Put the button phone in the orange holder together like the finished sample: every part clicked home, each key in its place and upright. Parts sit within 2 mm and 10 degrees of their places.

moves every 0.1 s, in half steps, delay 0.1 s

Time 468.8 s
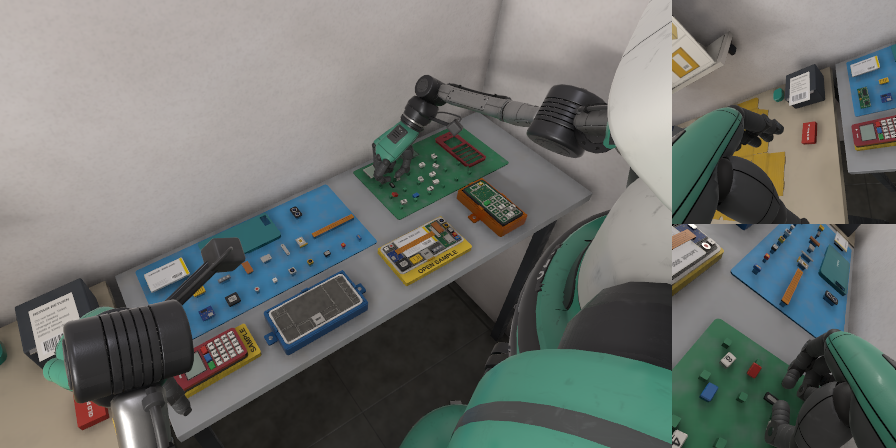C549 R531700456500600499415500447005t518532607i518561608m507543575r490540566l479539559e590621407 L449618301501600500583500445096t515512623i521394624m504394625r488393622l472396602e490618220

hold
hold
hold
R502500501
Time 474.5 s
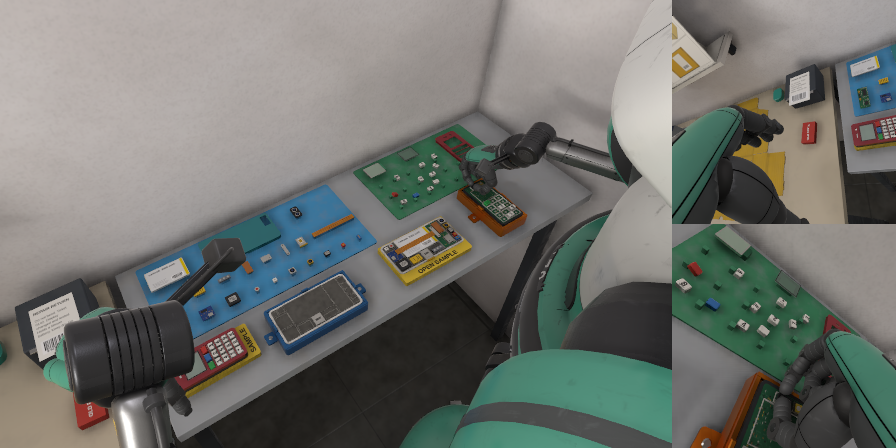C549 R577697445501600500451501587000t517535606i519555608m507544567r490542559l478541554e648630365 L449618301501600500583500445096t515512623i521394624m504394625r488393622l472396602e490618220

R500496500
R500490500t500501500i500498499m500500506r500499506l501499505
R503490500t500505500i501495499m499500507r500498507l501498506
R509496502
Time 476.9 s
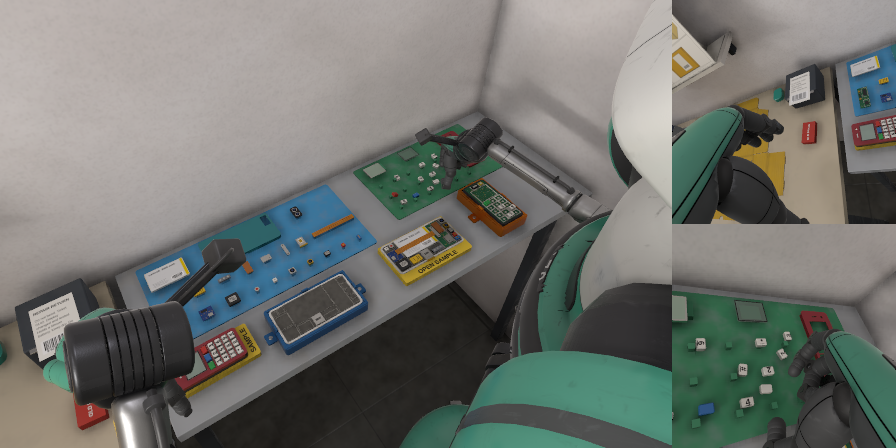C549 R557693452486599502517501598029t515517609i516577608m506543574r491540565l479539559e620647362 L449618301500600500583500445096t515512623i521394624m504394625r488393622l472396602e490618220

R384506531508586518500e371490562
R394508529512580516500e380474567
R408512526512570513500e391462566
R431514521511554509500e411458555
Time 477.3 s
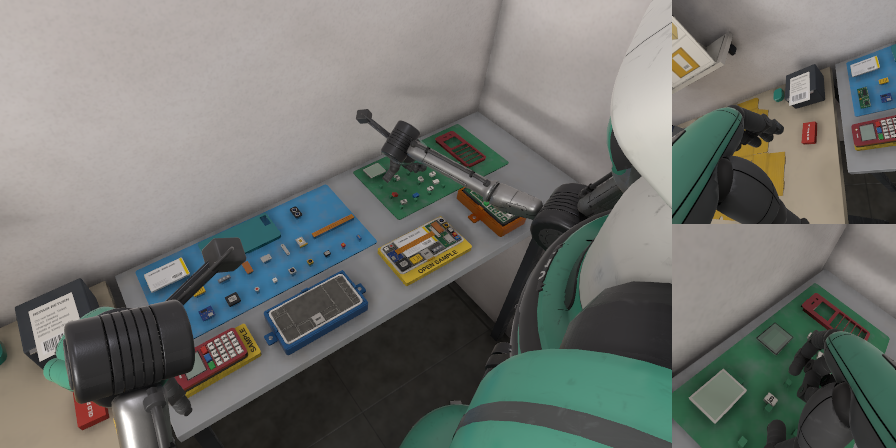C549 R531695460480596522575500567030t516516607i516578608m506544574r490540566l479539560e586643377 L449618301500600500583500445096t515512623i521394624m504394625r488393622l472396602e490618220

R451518513506536505500e430462540
R475516507503520503500e459474522
hold
hold
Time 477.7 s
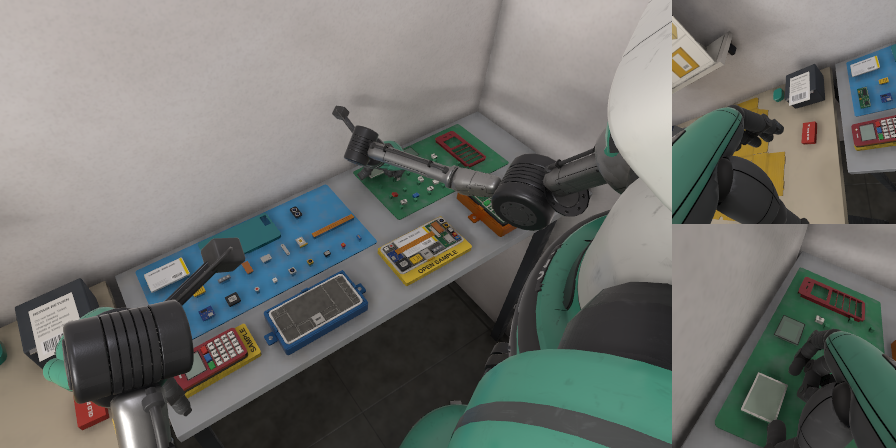C549 R524698462483594529585500552030t516516607i516578608m506544574r490540566l479539560e577638383 L449618301501600500583500445096t515512623i521394624m504394625r488393622l472396602e490618220

hold
hold
R492510512
R486518522503500500500
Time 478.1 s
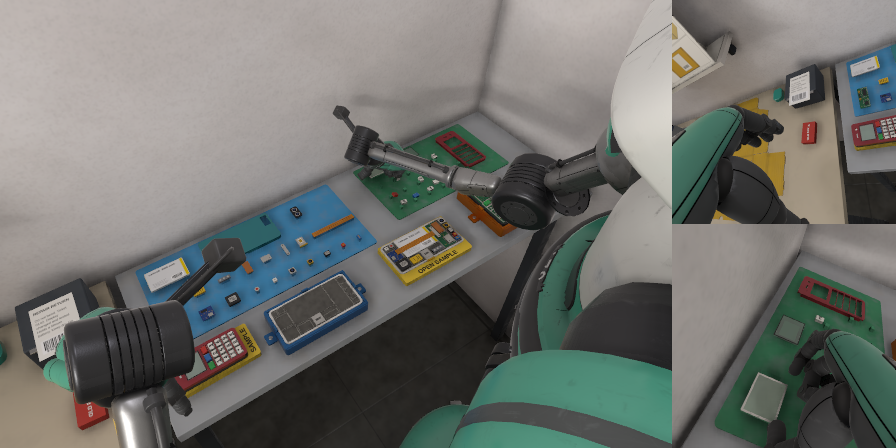C549 R524698462482594528585500552030t516516607i516578608m506544574r490540566l479539560e577638383 L449618301501600500583500445096t515512623i521394624m504394625r488393622l472396602e490618220

R488518516
R496514507500500500500
hold
hold
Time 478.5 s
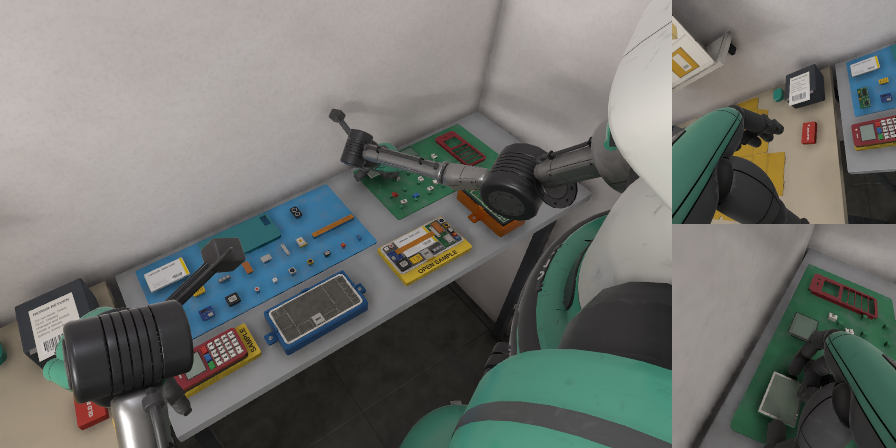C549 R522702466483594529585500552030t516516607i516578608m506544574r490540566l479539560e572634385 L449618301501600500583500445096t515512623i521394624m504394625r488393622l472396602e490618220

R501500498
Rt501502499i500498499
Rt501507499i501492500
Rt500503500i500499500
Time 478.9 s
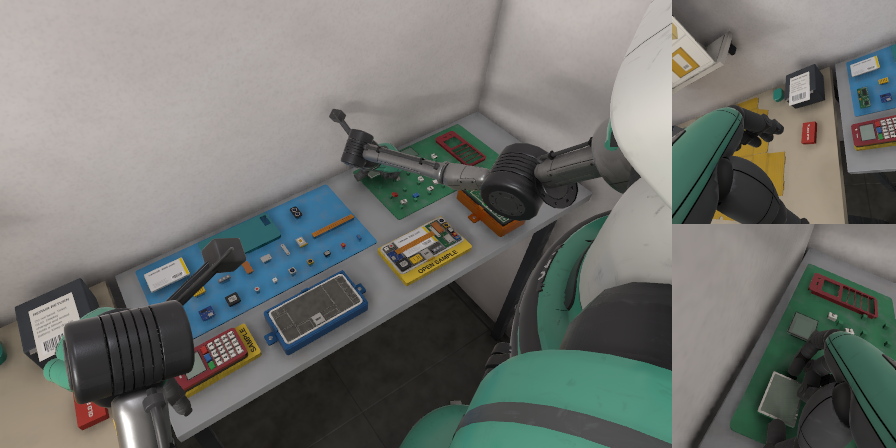C549 R522702465482594529585500552027t516518607i516576607m506544574r490540566l479539560e572634385 L449618301501600500583500445096t515512623i521394624m504394625r488393622l472396602e490618220

R500500500t500503499i500497499m500500499r500500498l500500499
Rt500499500i500499500m499500500r501500500l500501500
Rt500501499i500495499m500500499r500500499l500500499
Rt500504499i501494499m500500497r500500497l500500497
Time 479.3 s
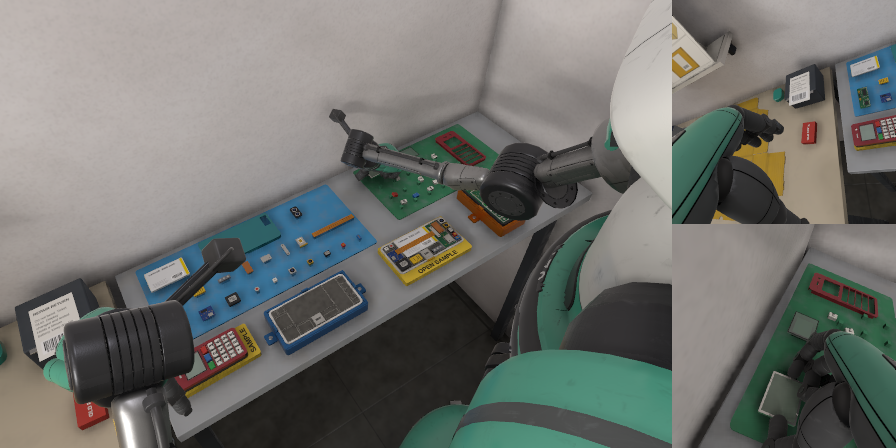C549 R522702465482594529585500552024t516519606i516573608m506543574r490540566l479539559e572634385 L449618301501600500583500445096t515512623i521394624m504394625r488393622l472396602e490618220

Rt500506499i501494498l501500497
Ri501493498m500500497r500500497
Rm500500497r500500497l501501498
Rm500500497l501501498
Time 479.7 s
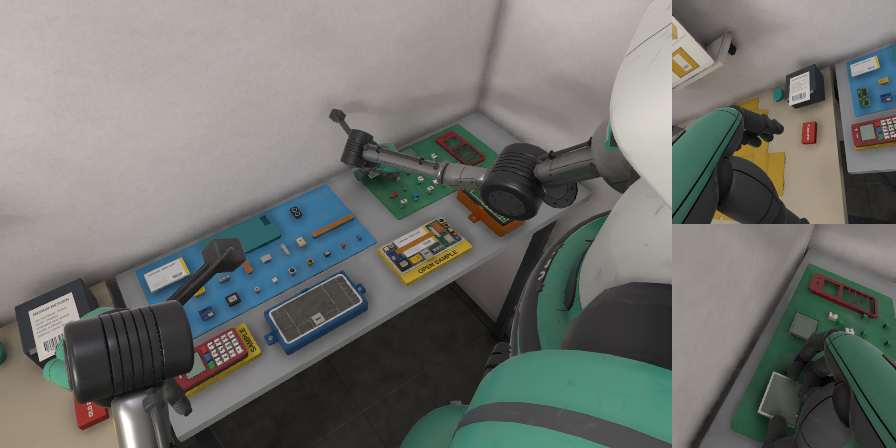C549 R522702465482594529585500552024t516519607i517573608m506544570r490540562l479540556e572634385 L449618301501600500583500445096t515512623i521394624m504394625r488393622l472396602e490618220

Rm500500497r500500497l500500498
Rm500500497r500501497l500500498
R500498500
R500490500t501506498m500500497r500501498l500501498
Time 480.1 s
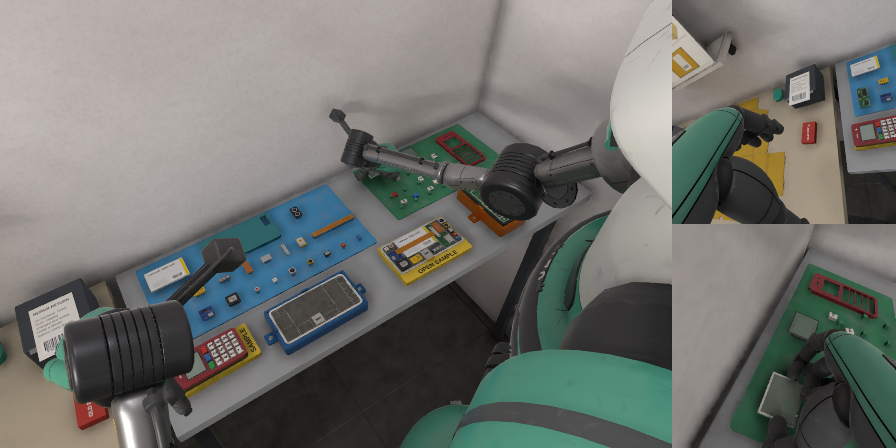C549 R522702465482594529585500552024t516519607i517573608m506544566r490541558l479540553e572634385 L449618301501600500583500445096t515512623i521394624m504394625r488393622l472396602e490618220

R504478498
R525468490m500501498r500501498l500501498
R550466480
R580472467
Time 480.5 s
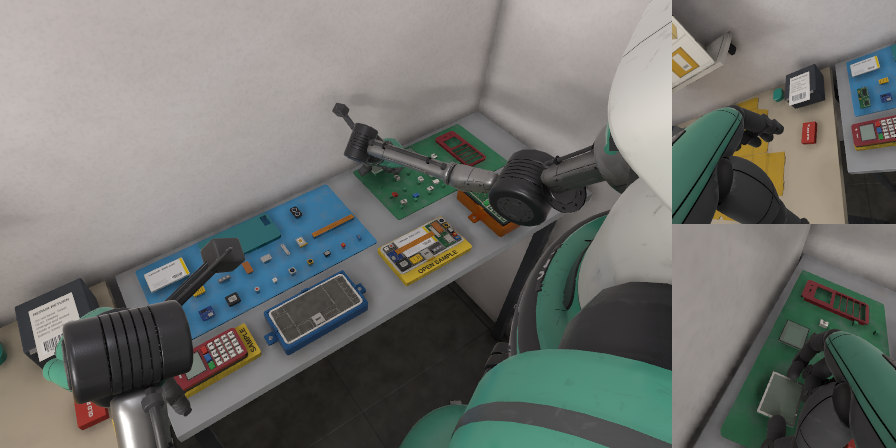C549 R527696463482594529585500552025t517519607i517573608m506544564r490542556l478541551e580639383 L449618301501600500583500445096t515512623i521394624m504394625r488393622l472396602e490618220

R605478456m500501499r499501499l500501500
R620484448500502500500e625534455
R625490445e627520452
R627496444e624508444
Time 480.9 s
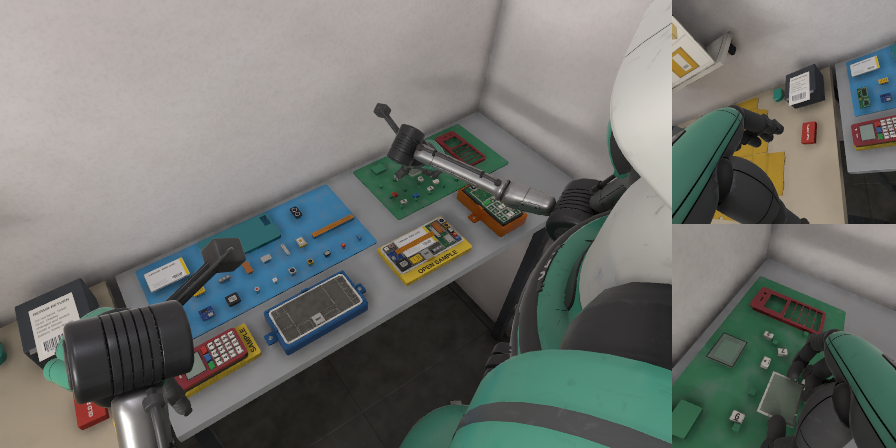C549 R548692454482594529585500552025t517519607i517573608m506545563r490542556l478542551e598646376 L449618301501600500583500445096t515512623i521394624m504394625r488393622l472396602e490618220

R625500445498502499500e617496440
R615504452e601488443
R597508460e585482449
R572512470
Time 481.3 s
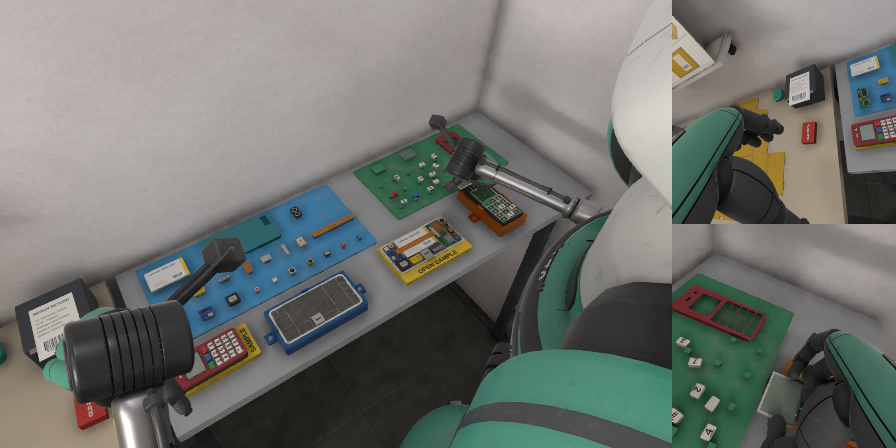C549 R573693443482594529586500552025t517519607i517573608m506545563r490543556l478542551e623645364 L449618301501600500583500445096t515512623i521394624m504394625r488393622l472396602e490618220

R550514480500502500500
R525510490
hold
R500500500
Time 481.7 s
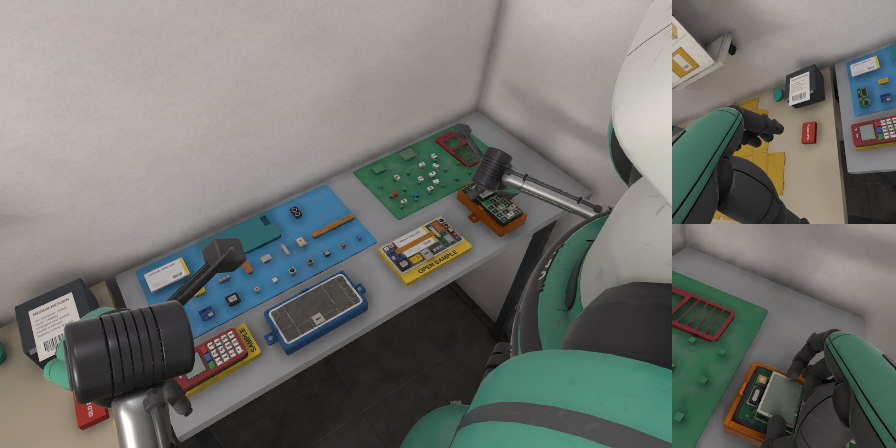C549 R582695440483594529586500551025t517519607i517573608m506545563r490543556l478542551e633643357 L449618301501600500583500445096t515512623i521394624m504394625r488393622l472396602e490618220

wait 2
R500504497501498498500
R500510497500496497500
R501510498498496499500
R500506500t499505499i501495499
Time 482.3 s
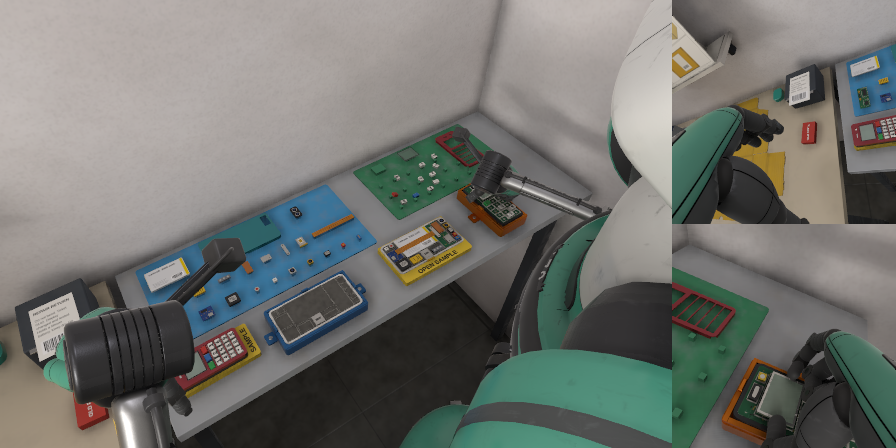C549 R582696439483594529585499552025t517519607i517573608m506545563r490543556l478542551e633643357 L449618301501600500583500445096t515512623i521394624m504394625r488393622l472396602e490618220

Rt499502500i500498500
Rt500499500i500501500
Rt500498500
Rt500498500i500502499
Rt500499500i500503500m500499504r500498502l500499501
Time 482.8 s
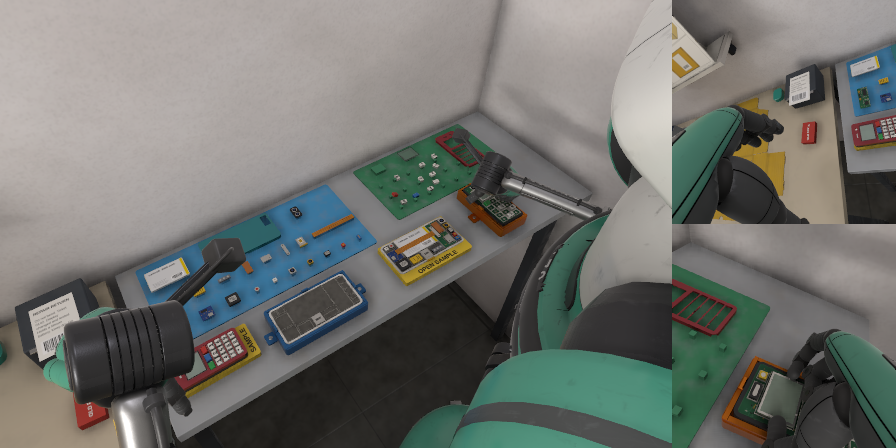C549 R582697439483594529585499553027t517518607i517574608m506545563r490543556l478542551e633642357 L449618301501600500583500445096t515512623i521394624m504394625r488393622l472396602e490618220

R500498500m500499506r500498506l501498505
R500494500r500500505l500499503
R500490500498500499500t500504499i500497500m500499508r500499508l501498507
R500492500490500494500t500506499i500495500
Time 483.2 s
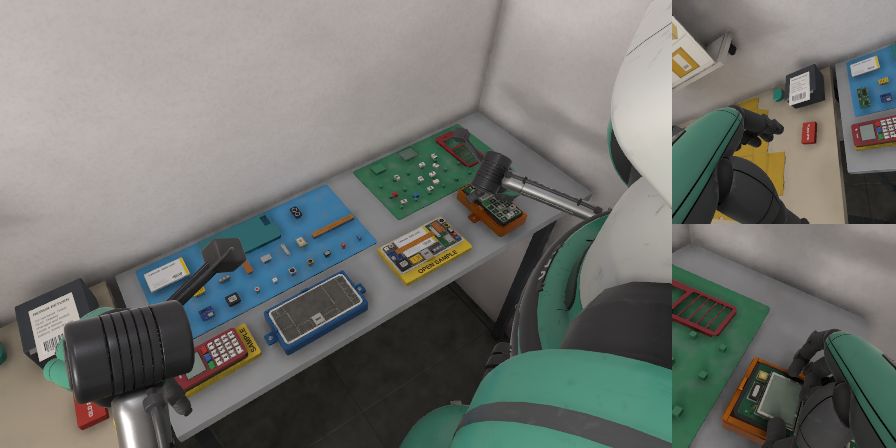C549 R582696439483594528585499553028t517518607i517576608m506544569r490541561l478541555e633642357 L449618301501600500583500445096t515512623i521394624m504394625r488393622l472396602e490618220

R499494502479500487500i500495500
R499498502475500483500t500503500i500495500
R499500502474500485500i500495500e476504540
R497500500474500485500
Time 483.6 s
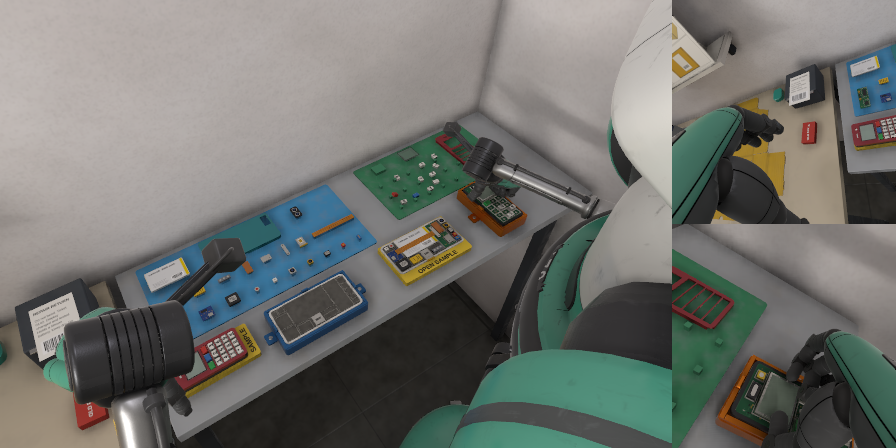C549 R582695439493599512585499553018t517523606i517569608m506543574r490540566l479539559e628644363 L449618301501600500583500445096t515512623i521394624m504394625r488393622l472396602e490618220

R499500502475500483500t500498500i500498500
R500502500484500488500t500501499i500496498m500500499r500501499l500500499
R500506500t501504500i500499500m500500501r500501500l501500500
R501516498t500502500i500498500m500501500
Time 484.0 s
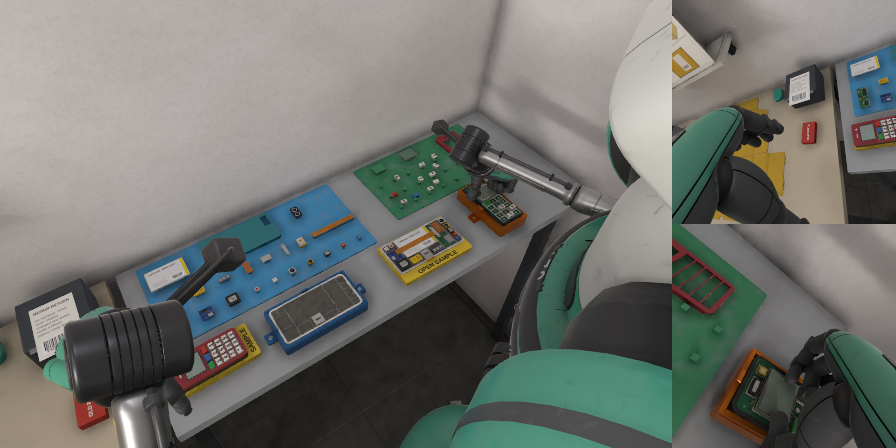C549 R582696438501600500585499553016t517523606i517566607m506543574r490540565l478539559e624644368 L449618301501600500583500445096t515512623i521394624m504394625r488393622l472396602e490618220

R501522498i500501501m500500501r500500501l500500501
R501528498i500500501
R501534498t500502500i500498500m500500499r500500499l500500499
R503534497497500500500t501505501i501495500m500500497r500500497l501500497
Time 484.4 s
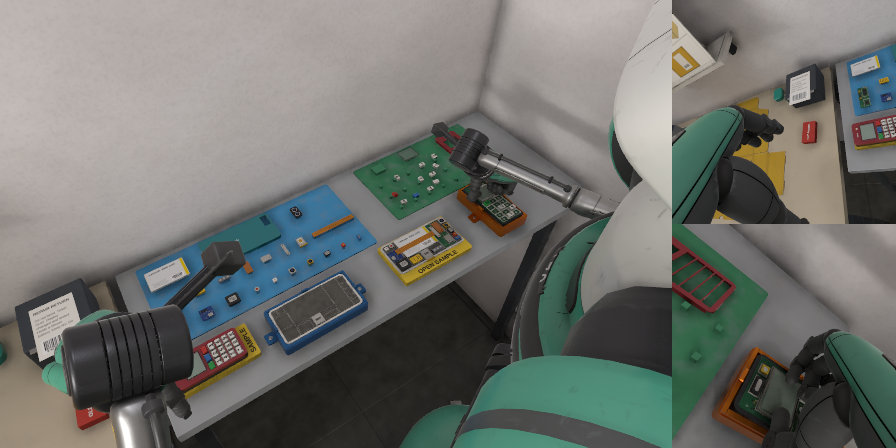C549 R582697439501600501585498553014t517526604i518566606m506543574r490540566l478539560e624644368 L449618300501600500583500445096t515512623i521394624m504394625r488393622l472396602e490618220

R504534498
Rt501503502m500500497r500500497l501501497
Rm500500497r500500497l501500497
R501530496i499502503m500500497
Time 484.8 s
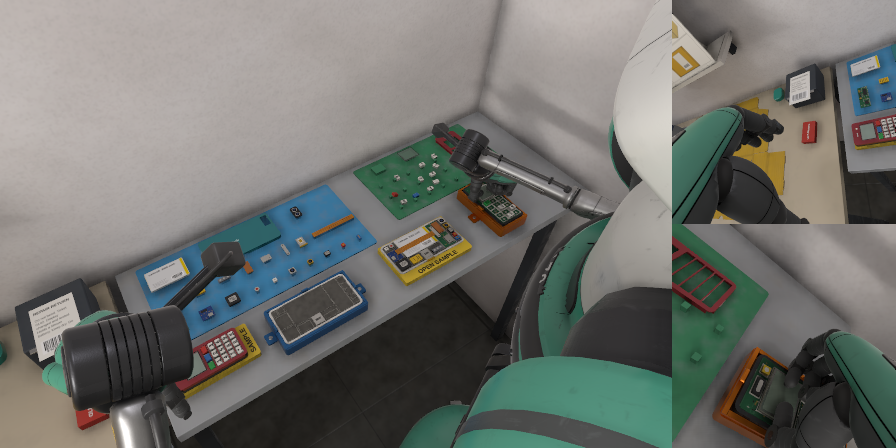C549 R583698439501600502585498552006t517531602i519560603m506543571r490540563l479540556e624644368 L449618300501600500583500445096t515512623i521394624m504394625r488393622l472396602e490618220

Rt501498504i499504504m500500497r500500497l500500498
Rm500500497l500501498
R501524496t501496504i499505504l500501499
R501502496t501495505i499505505m500500501r500500501l500500501
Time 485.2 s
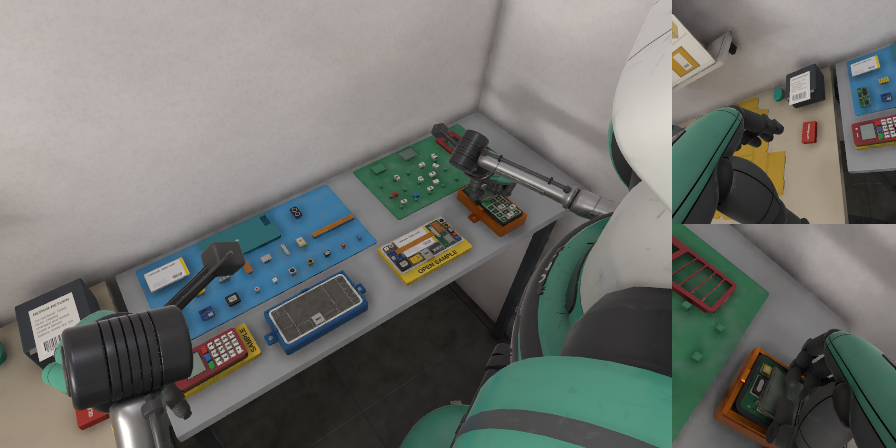C549 R582698439501600502585498553004t517533602i519560603m506544566r490540559l479540553e624644368 L449618300501600500583500445096t515512623i521394624m504394625r488393622l472396602e490618220

R498480499t501498505i499503505m500500508r500500507l500499506
R484472515t500499503i499502503r500500506e490496520
R465474533t500504499i500497499m500500503r500501503l500500503
R447484552t501507497i501494498m500500497r500500497l501500498
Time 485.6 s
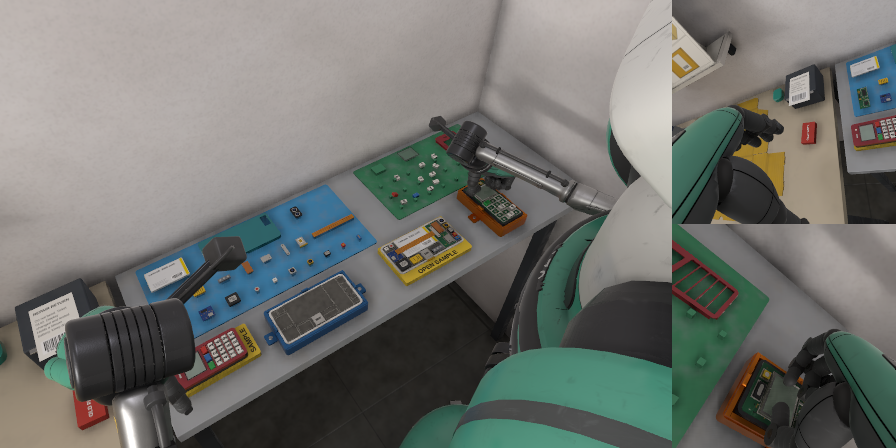C549 R579693442501600500585499553007t517531606i518564607m506543573r490540565l479539559e621644372 L449618301500600500583500445096t515512623i521394624m504394625r488393622l472396602e490618220

R432494565t500501500i500500501m500500501r500500501l500500501
R422500573t500498501i500501501
R421504574m500500502r500500502l500500502
R428508567502498501500m500501501r500500501
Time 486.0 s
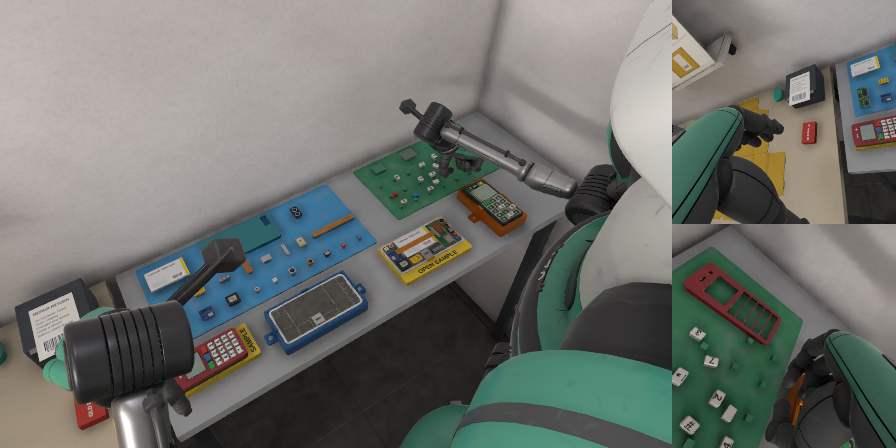C549 R565693455501600499585499552005t518533606i518563607m506543574r490540566l478539559e607643381 L449618301500600500583500445096t515512623i521394624m504394625r488393622l472396602e490618220

R440512556
R457518540
R472520526
R487514512
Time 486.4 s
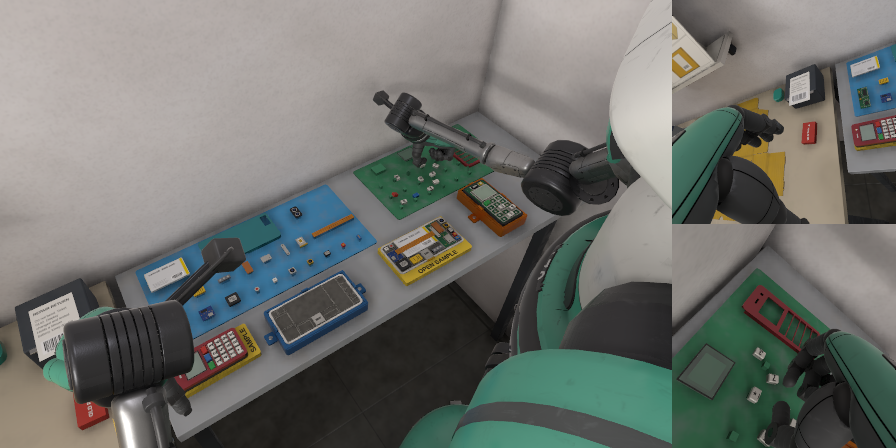C549 R554696466501600499585499553007t518532606i518563607m506544574r490540566l479539559e591637390 L449618301500600500583500445096t515512623i521394624m504394625r488393622l472396602e490618220

hold
hold
hold
R496510507
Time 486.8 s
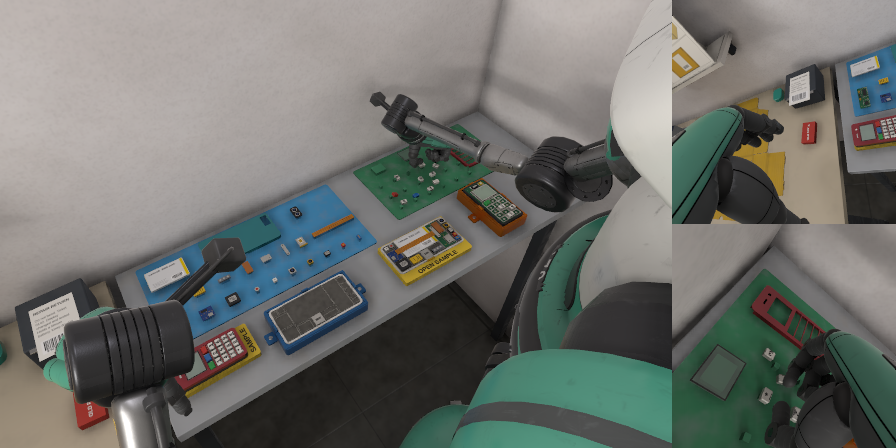C549 R553697467501600500585499553007t518532606i518563607m506544574r490540566l479539559e588636391 L449618301501600500583500445096t515512623i521394624m504394625r488393622l472396602e490618220

R491518513
R492518512
R496514505t500502500i500498500
R500508500t500505500i500496500
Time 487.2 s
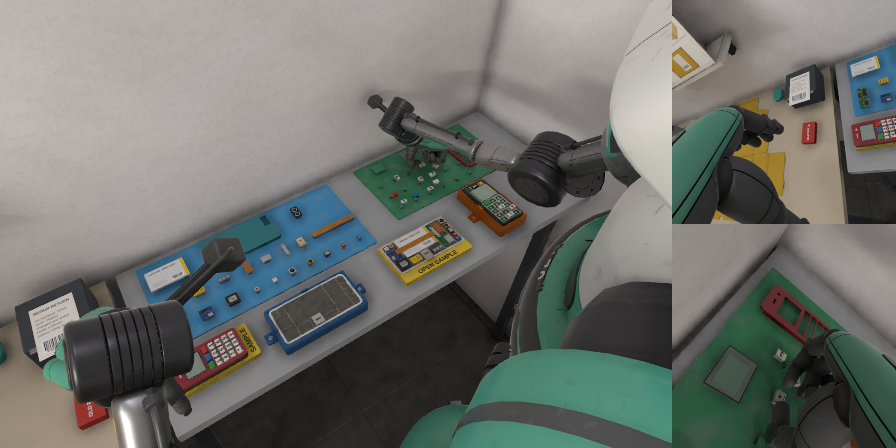C549 R552701469501600500585499553006t518532606i518562607m506544574r490540566l479539559e585634392 L449618301501600500583500445096t515512623i521394624m504394625r488393622l472396602e490618220

Ri500496500
Ri500496500
Rt500497500i500500501
Rt500499499i500498499m500500499r500500499
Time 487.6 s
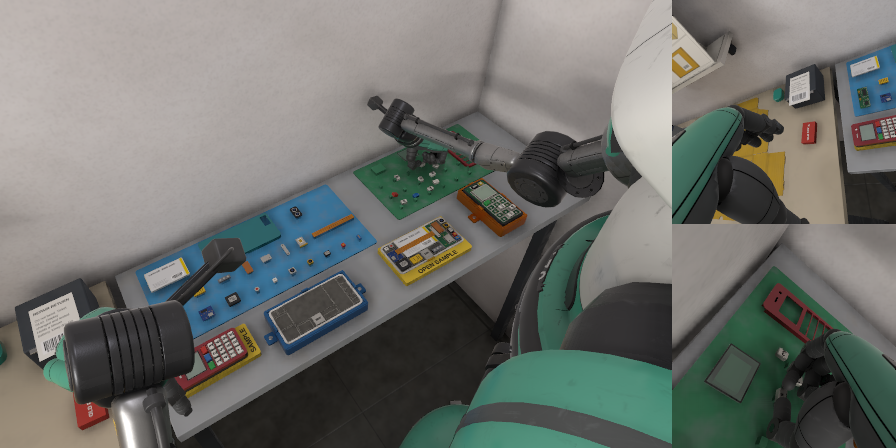C549 R552701469501600500585499553001t518536606i518559608m506544574r490540566l479539559e585635392 L449618301501600500583500445096t515512623i521394624m504394625r488393622l472396602e490618220

Rt501502498i501496498m500500497r500500497l500500497
Rt500504498l501500497
Rt500504499i500496499m500500497r500500497
Rt500503499i500497499m500500497r500500497l501501498
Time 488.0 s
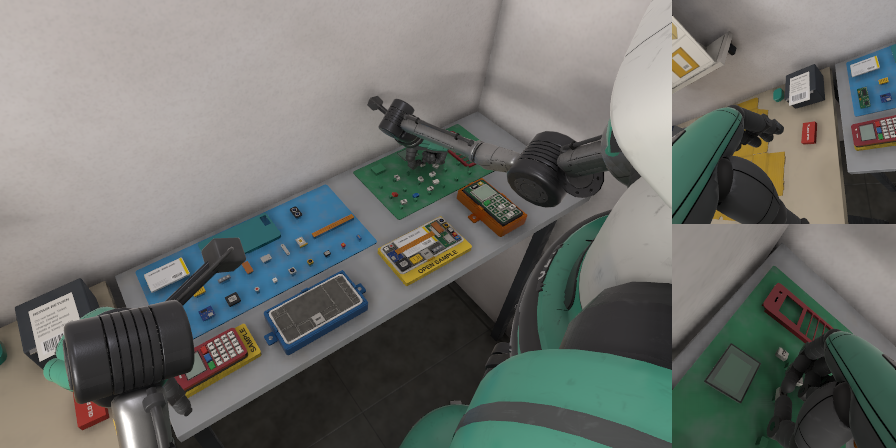C549 R552701469501600500585499553000t518538604i519555606m506544571r490540563l479539557e585635392 L449618301501600500583500445096t515512623i521394624m504394625r488393622l472396602e490618220

R500498500t500499502i500500502m500500503r500500503l500500503
R500490500t500501502i500498502
R503478497t499502502i500497502
R514468481t499504500
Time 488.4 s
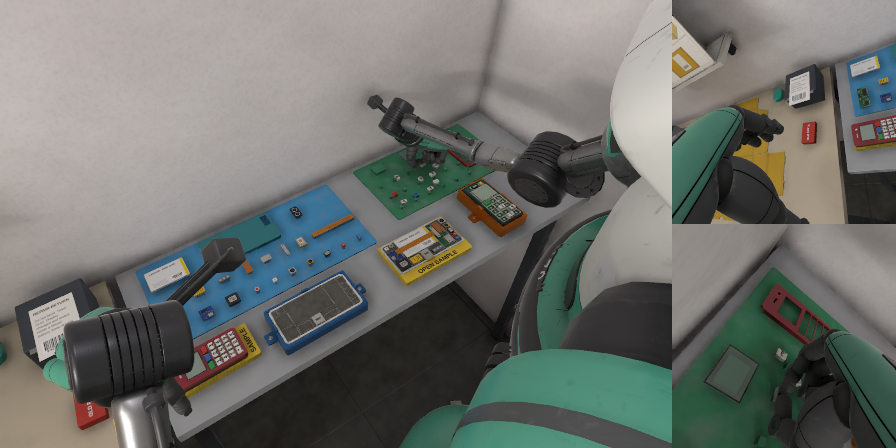C549 R552700469501600500585499553000t518538606i519554608m506544573r490540566l479539559e585635392 L449618301501600500583500445096t515512623i521394624m504394625r488393622l472396602e490618220

R530464460t500504500e561526479
R551470436t501502499i501497498e584534465
R567478418499502502500t501504498i501495497m500500498r500500497l500500498e596534449
R577486403t501505497i501494496m500500497e602530435
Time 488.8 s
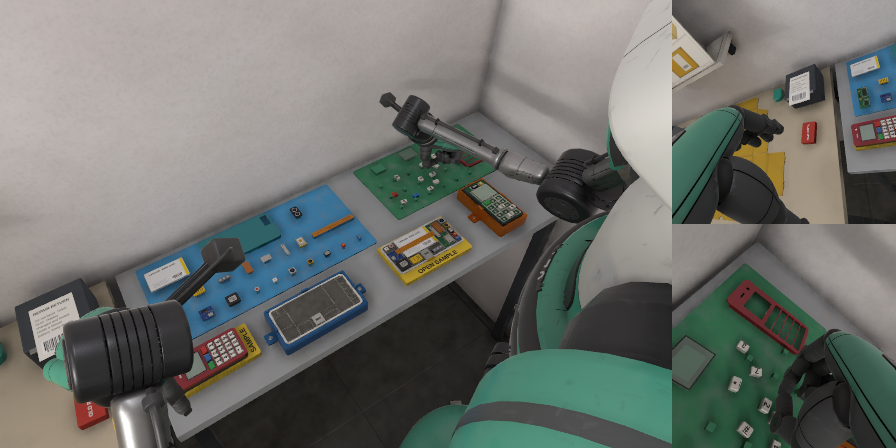C549 R559693458500600500585499553000t518540607i519552608m506544574r490540566l479539560e597640387 L449618301501600500583500445096t515512623i521394624m504394625r488393622l472396602e490618220

R580490397t500502499i500497499m500500497r500500497l501500497e602520427
R583496394498502499500m500500497r500500497l501500497e598510421
R581500398m500500497e593500422
R573504407m500500497r500501498l500501498e582494425
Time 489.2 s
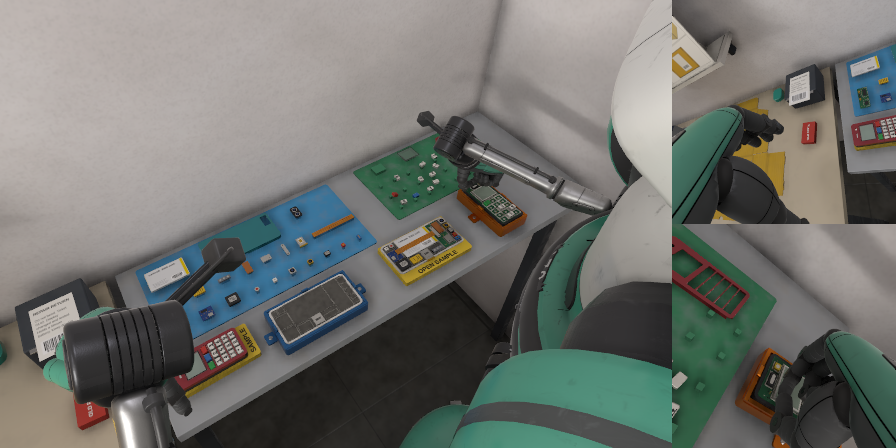C549 R576691437500600500585500552000t517540607i519551608m507544570r490540562l479539556e619644372 L449618301501600500583500445096t515512623i521394624m504394625r488393622l472396602e490618220

R562508421i501498498e567488433
R546512442498502499500e548486449
R532512461t501501498
R516508479
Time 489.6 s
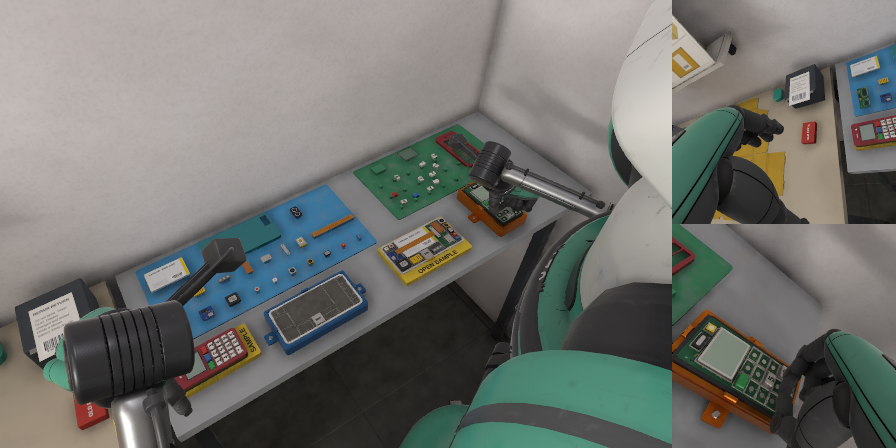C549 R588693422500600500586500552000t517540606i520552608m507544568r490541561l479540555e633642358 L449618301501600500583500445096t515512623i521394624m504394625r488393622l472396602e490618220

Rt500501499i500498499
hold
hold
R500492500i500499499m500500501l500500501
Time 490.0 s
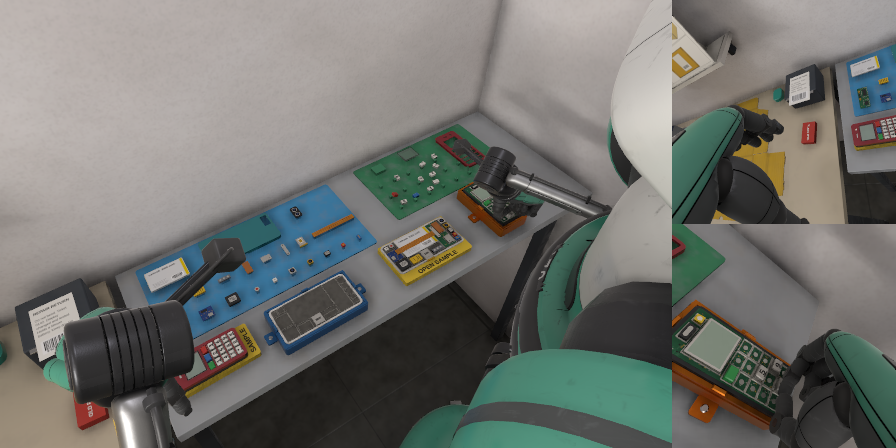C549 R589694420500600500586500552000t517540606i519551608m507544568r490541561l479540555e635641355 L449618301501600500583500445096t515512623i521394624m504394625r488393622l472396602e490618220

R501484498t500500499i500502500m500500502r500500502l500500502
R504478493t500493501i499510500m500498504r499501503l500498503
R508474488t500491501i498512500m500498504r499500504l500498503
R505482491t500492501m500500505r500500502l500499503
